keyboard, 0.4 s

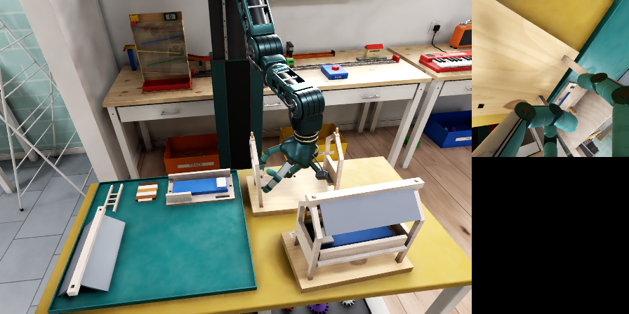R 81 548 599, -57 82 -6, -81 -57 -9, 63, tips 0 25 122, 41 24 153, -40 23 153. Base. Camera 619, -2 61 79, 100 4 0

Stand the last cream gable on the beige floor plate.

> d6 f6 w1 x15
